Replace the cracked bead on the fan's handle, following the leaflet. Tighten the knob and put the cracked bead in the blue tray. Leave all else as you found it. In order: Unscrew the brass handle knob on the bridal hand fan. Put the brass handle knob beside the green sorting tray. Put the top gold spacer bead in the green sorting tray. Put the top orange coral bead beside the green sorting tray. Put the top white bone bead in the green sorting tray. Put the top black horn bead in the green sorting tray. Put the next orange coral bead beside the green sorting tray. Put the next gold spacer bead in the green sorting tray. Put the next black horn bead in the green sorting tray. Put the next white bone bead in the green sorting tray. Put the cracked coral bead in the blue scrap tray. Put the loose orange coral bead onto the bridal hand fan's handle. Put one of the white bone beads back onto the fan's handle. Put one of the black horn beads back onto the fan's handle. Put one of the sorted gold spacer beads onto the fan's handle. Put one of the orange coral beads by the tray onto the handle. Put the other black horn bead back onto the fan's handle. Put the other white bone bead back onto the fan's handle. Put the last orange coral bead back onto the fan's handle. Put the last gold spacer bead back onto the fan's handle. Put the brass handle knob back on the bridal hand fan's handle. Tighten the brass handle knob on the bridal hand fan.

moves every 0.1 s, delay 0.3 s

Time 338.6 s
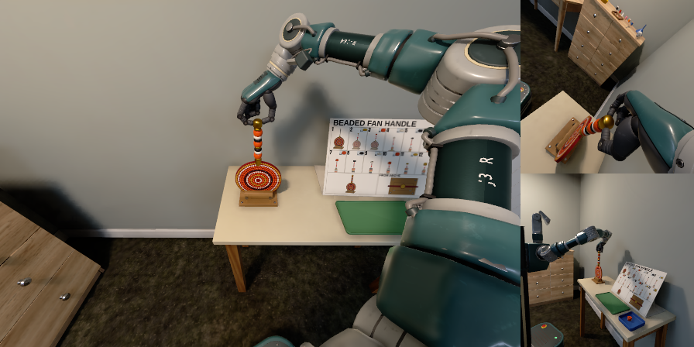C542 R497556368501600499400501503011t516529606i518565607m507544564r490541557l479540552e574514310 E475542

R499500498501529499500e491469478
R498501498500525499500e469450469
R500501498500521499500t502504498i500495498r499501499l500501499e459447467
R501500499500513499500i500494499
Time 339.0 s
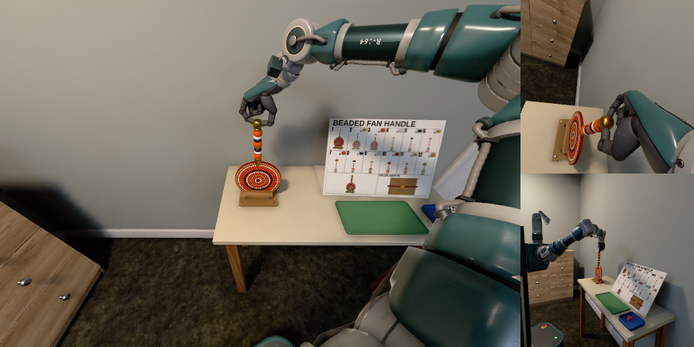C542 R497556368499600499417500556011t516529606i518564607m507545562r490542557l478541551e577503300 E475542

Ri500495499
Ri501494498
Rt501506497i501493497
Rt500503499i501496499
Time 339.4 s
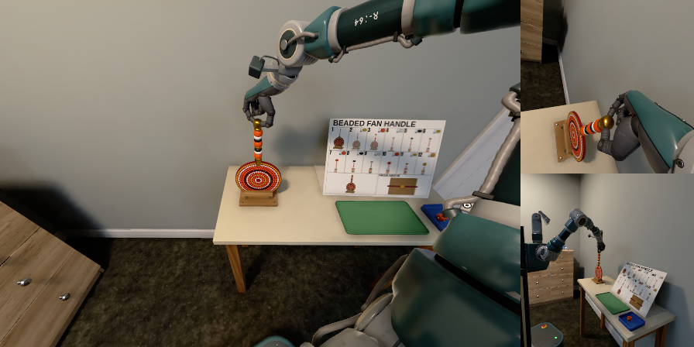C542 R498556368500600499430500571011t517528606i518564608m507545562r489543556l478542550e567489291 E475542

R499500498501499500500t499500500i500499500
R498500498500489500500t500499500i500501500
R498500498500470500500t500498500i500502500
R498500500499455501500t500497500i500502500
R499500500499448501500t499497500i499502500
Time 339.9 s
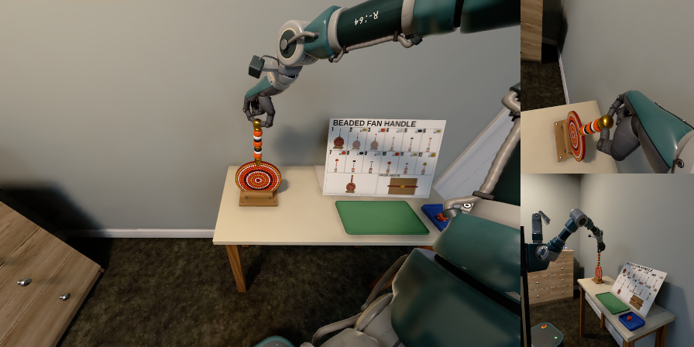C542 R497556368500600500429500570012t517528607i518565608m507545562r489543556l478542550e568491292 E475542

R498499499499447501500t499496500i499503500
R498498497500447501500t500498500m500499503r500499502l500499501
R498498497499447502500m500499506r501497503l501497503
R498499497499447501500t500501500r500498506l501498504e458521532
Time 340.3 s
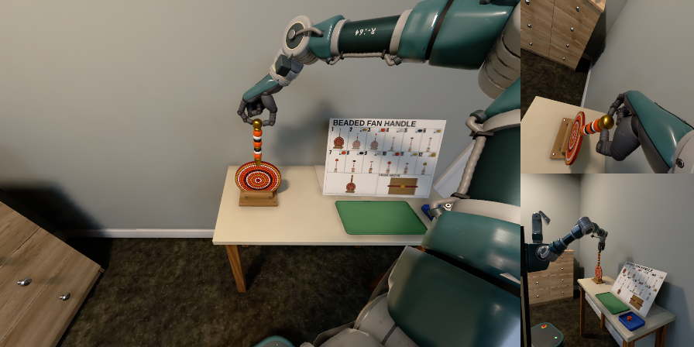C542 R497557368501600499401501516017t517525607i517568608m507545562r489543556l478542550e572507307 E475542

R497500498499452501500m500500506r500499504l501498506
R498500498499463500500m499500506
R499499497499472500500r500500502l500500504
R499499497499476499500m500500503r500500502e473512512
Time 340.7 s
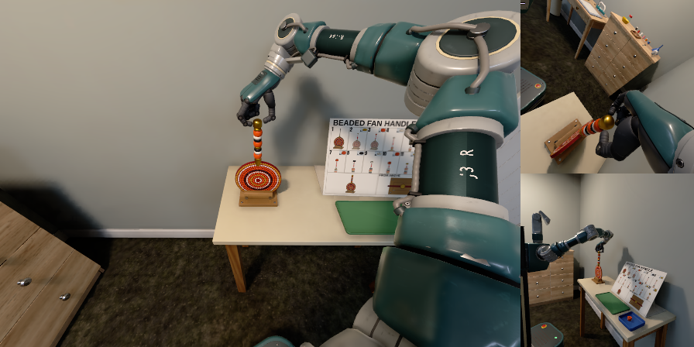C542 R496556367499600500416500445019t517523607i517570608m507544568r490540560l478540554e558515318 E475542

R498499498500478499500r500500502e479523515
R498500499500485499500r500500502l501500501
Rr500500502
Rr500500502
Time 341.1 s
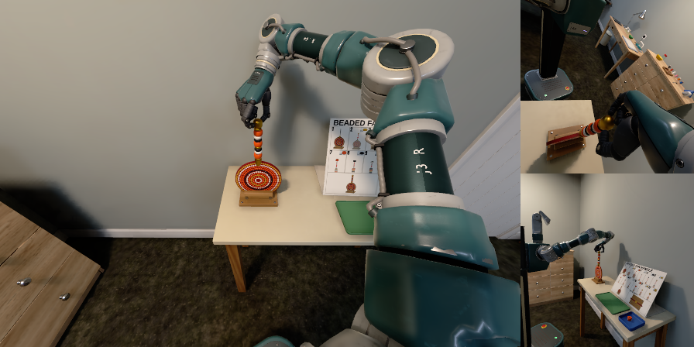C542 R496556367499600500445499417018t517524607i517570608m506544573r490540563l478539559e548520323 E475542

R500499497500500500500
Rt500502500i500497500
R500500499500501500500t501505500i501495500
Ri501495500
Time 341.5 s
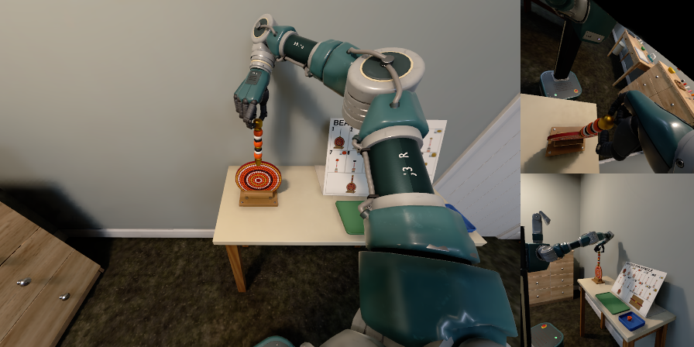C542 R496556367500600500453500412018t517524607i517570608m506544574r490540565l479539559e547522324 E475542

hold
Rt499498499i500498499
Rt500502498i501495497m500500499r500500499l500500499
Rt500506497i501491496m500500497r500500497l500500497
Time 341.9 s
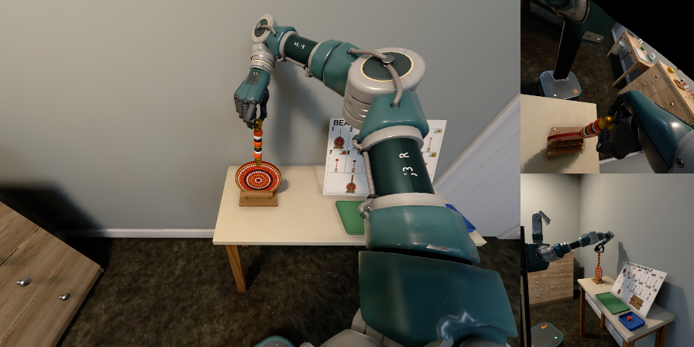C542 R496557367500600499452499412013t517527607i517566609m506544574r490540566l479539559e547522324 E475542

Rt501508497i502490495l501500497
R500499499500503500500t501508498i502490496m500500497r500500497
R500499499501519500500m500500497r500500497l501501498
R501499499501538499500m500500497l500500498
R502500499501550500500t500508497i501490496m500500497r500500497l500500498
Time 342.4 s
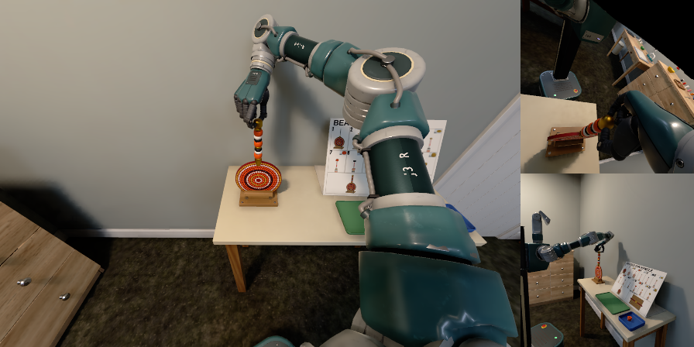C542 R496557367500600499451499413012t517528606i518565608m507544571r490540563l479539557e547522324 E475542

R501500499501553500500m500500497r500501497l500500498
R501500499501554500500
R501500499501554499500m500500497r500501498l500501498
R501500499501553500500e533485471
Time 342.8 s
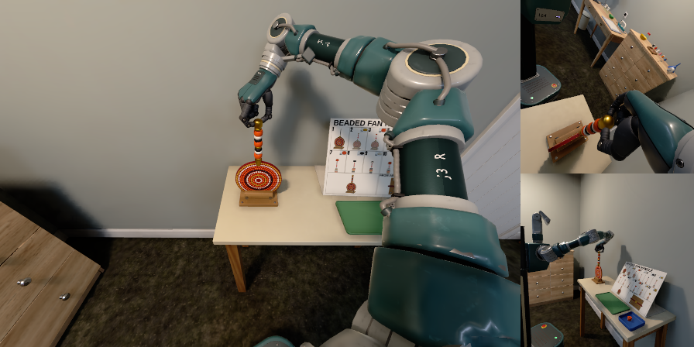C542 R496556368500600500410500457011t517528606i518565608m507544567r490540559l479540554e565518317 E475542

R501500499501552500500
R501500499501544500500m500501498r500501499l500501499
R501500499501534499500
R499501498501527499500e484462475
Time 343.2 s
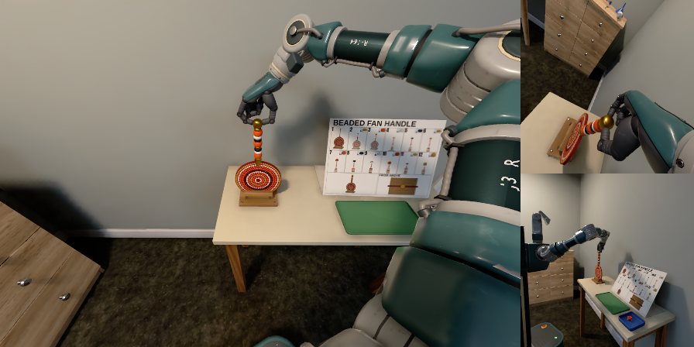C542 R497556368500600499404500529011t517528606i518565608m507544564r490541557l478541552e577511306 E475542

R499501498500524499500t500505498i501493498r500501499l500501499e462445466
R500500498500518499500e463454471
R501500499i501492497
Rt502507497
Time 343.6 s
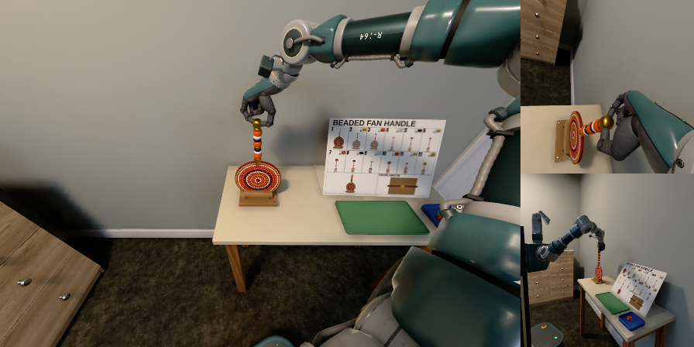C542 R497556368499600499424500565012t517528606i517565608m507545562r490542556l478542551e571494295 E475542

Rt501504498i501494498
Ri501495498
Rt499502499i500498499
R499500498500497500500t499500500i500501500
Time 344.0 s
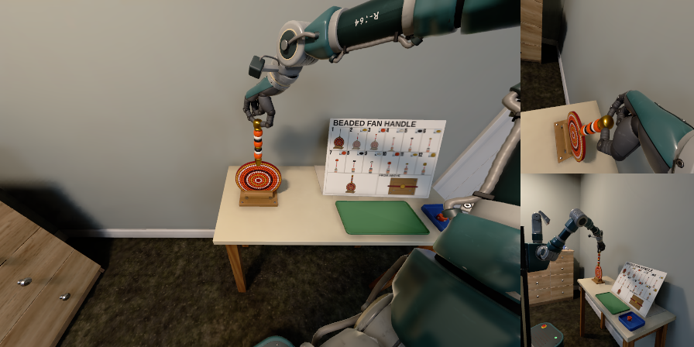C542 R497556368500600499430500571012t518528606i517565608m507545562r490543556l478542551e567489291 E475542

R498500498500482500500t499499500
R498500499500463501500t499497500i500501500
R499500500499451501500t500497500i500502500
R499499500499447501500t500496500i500503500
R497498498499447501500t500498500
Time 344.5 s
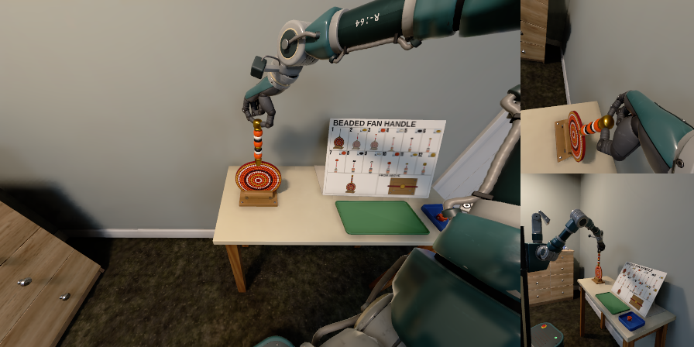C542 R497556368500600500419501559013t517527606i517566608m507545562r490543556l478542551e572497297 E475542

R497499497499447502500i500502500m500499503r500499502l500499501
R498499497499447501500m500499507r500497503l501497503
R498499498499447501500m500499509r500498506l501498506e455520530
R498499498499456501500r500499504l501499504
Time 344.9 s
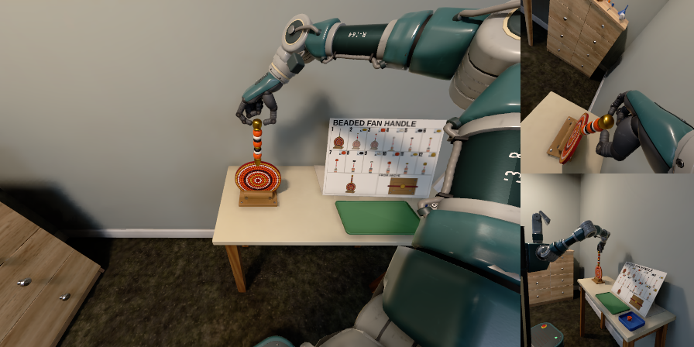C542 R496556368500600500400500490019t517524606i517569608m507545562r490543556l478542551e568510311 E475542

R498500498499467500500m500500505r500500503l500500502
R499499497499475500500r500500502l500500502
R498499497500476500500r500500502e477517513
R499499498500480499500r500500502e483524514
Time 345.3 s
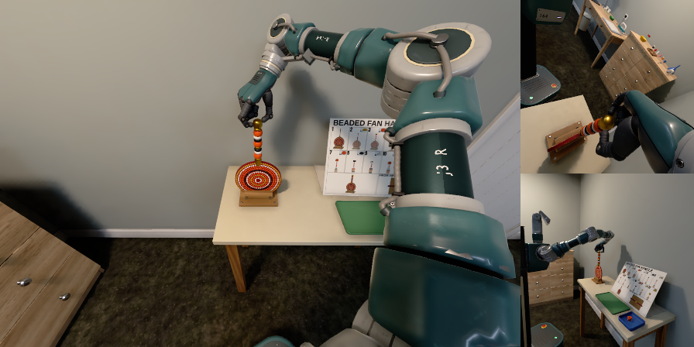C542 R496557367499600500428499431018t517524606i517570608m507544572r490540561l479540556e553516320 E475542

R500500499500489499500r500500502l500500502
Rr500500502
Rr500500502
hold
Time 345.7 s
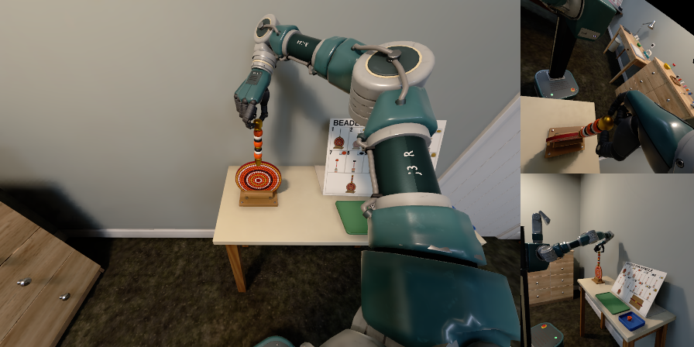C542 R496557367500600500452499412018t517524606i517570608m507544574r490540564l478540558e547522324 E475542

Rt500505500i500495500l501499501
R499500499500501500500
Ri500495500
R500500498500501500500t501502500i501495500
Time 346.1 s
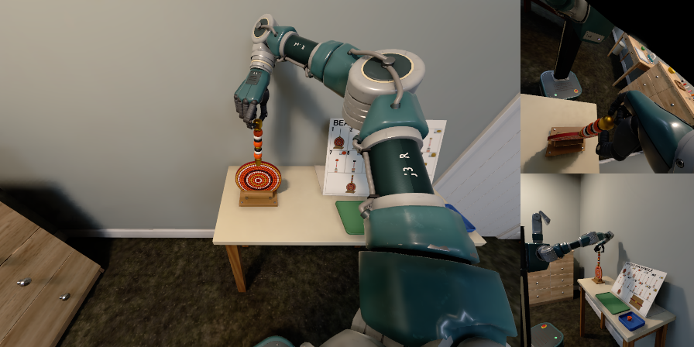C542 R496557367500600500453500412018t517524606i517570608m507544574r490540566l478540559e547522324 E475542

Ri500500499
Rt500500499i500497498l500500499
Rt500504498i501494497m500500497r500500497l500500498
Rt501507497i502490496l501500497
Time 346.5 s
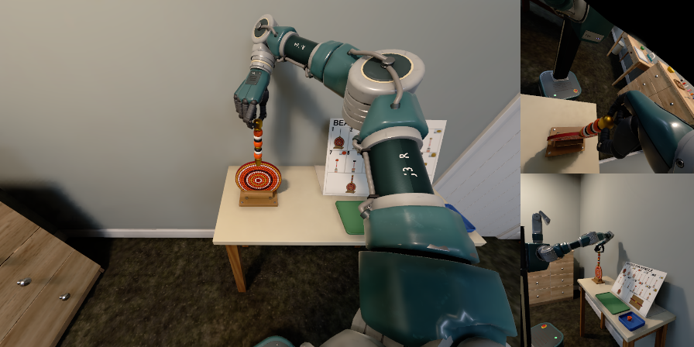C542 R496557367500600499452499412011t517528607i518565609m507544574r490540566l479539560e547522324 E475542

R500499499501508500500m500500497r500500497
R500499499501527500500t501508497i502490496m500500497r500500497l501500497e525492492
R501499499501544499500m500500497
R502500499501552499500i501490496m500500497r500500497l500500497
R502500499501553500500m500500497r499500497
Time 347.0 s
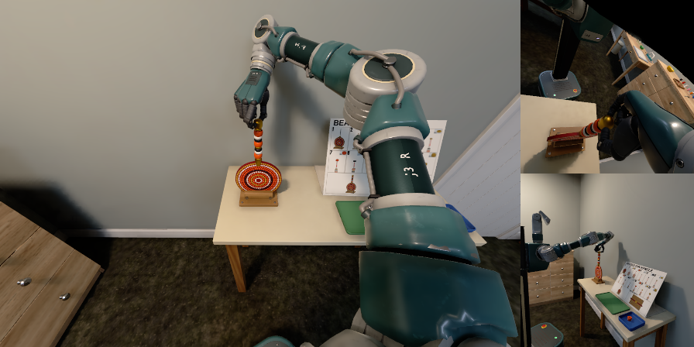C542 R496557367500600500445500416011t518528606i518564608m507544571r491540563l480539557e552521323 E475542

R501500499501553500500e546491474
R501500499501554500500m500500497r500501497l500501498
R501500499501554500500
R501500499501549500500e518478471
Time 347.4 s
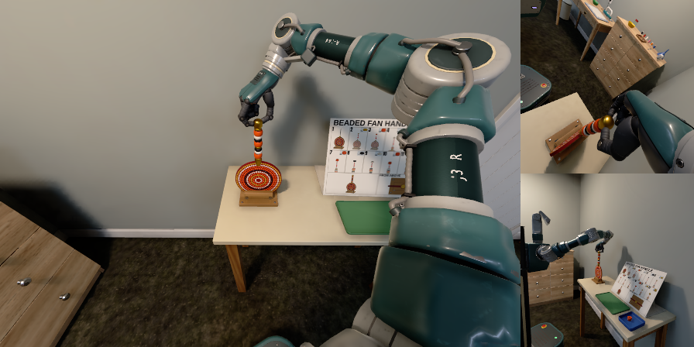C542 R496556368500600500404500472011t517529606i518565608m507544567r490540559l479539554e571515313 E475542

R501500499501539499500t500508496m500501498r499501499l500501499
R500500498501531499500e495471478
R499501497500526499500e474452470
R500501498500523499500r500502499l500501499e459445466
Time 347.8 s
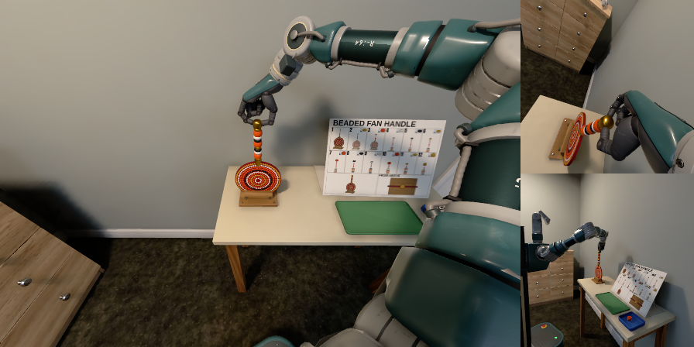C542 R497556368499600499409500541011t518529606i518564608m507544564r491541557l479540552e578507303 E475542

R501500498501514499500
Re487487491
R501500499500501500500
hold
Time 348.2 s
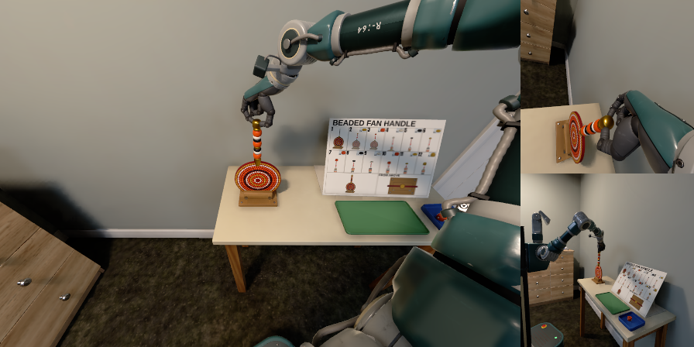C542 R497556368500600499428500570011t517529606i518564608m507545563r490542556l478541551e567490291 E475542

hold
R500500499500499500500t500505498i501493498
R499500499500495500500t500501500i500498500
R498501498499478500500t500499500i500501500
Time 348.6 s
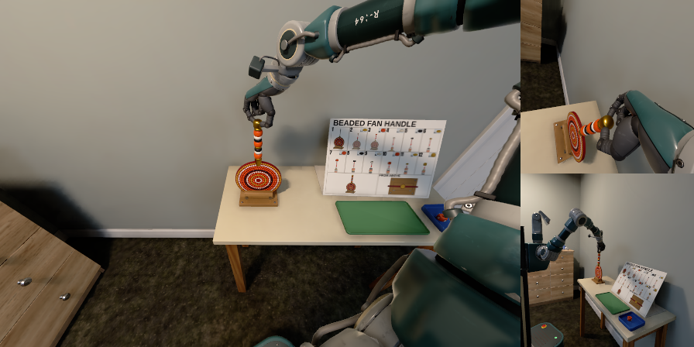C542 R498556368499600500430500571011t518529606i518564608m507545563r490543556l478542551e566488290 E475542

R498501498499460500500t500498500i500502500
R499500500499449501500t500497500i500502500
R499499499500447501500t499497500i500502500
R497499498500447501500t499497500i500503500
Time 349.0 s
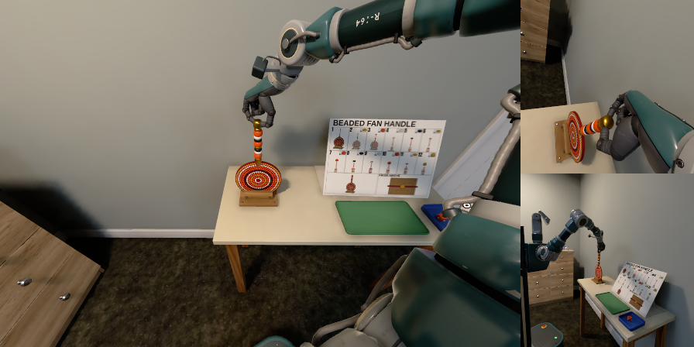C542 R497556368500600499417500556012t518528607i517566608m507545563r490543556l478542551e572497298 E475542

R497498497499447501500i499503499e472527535
R498499498499447501500m500499505r500499502l500499501
R499500498499449501500m500499506r500498506l501498505
R498499498499458501500m500500507r500499504l500499504
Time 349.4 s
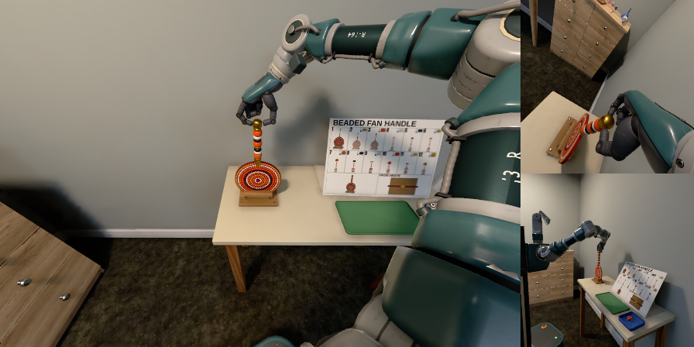C542 R496557368500600500401500487018t517524607i517569608m507545563r490543556l478542551e567511312 E475542

R497499497499469500500m500500506r500499503l501499506
R498499497500475499500m500500505r500498504e472511512
R499499497500476499500i500499500l501499504e477521514
R499499499500482499500m500500502r500499503l500500502e483524514
